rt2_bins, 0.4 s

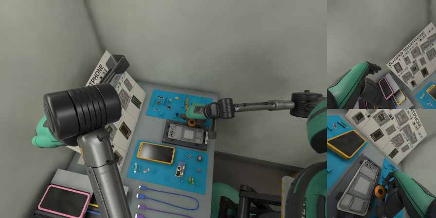R 402 -297 891, 0 -17 -99, 100 -2 0, 20, tips 17 22 107, 17 70 108, 7 44 66, -10 41 58, -21 40 53. L 603 40 1253, 0 0 -100, -100 0 0, 96, tips 15 12 123, 21 -106 124, 4 -106 125, -13 -107 122, -28 -104 102. Base. Camera 377 127 1617, 20 -51 -84, -94 -35 -1

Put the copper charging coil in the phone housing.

0 126 160 114 172 128 158 242 128 128 128 128 128 128 128 129 127 128 128 128 128 128 128 128 128 128 128 128 128 0 128 128 128 128 128 128 128 128 128 128 128 128 128 128 128 128 128 128
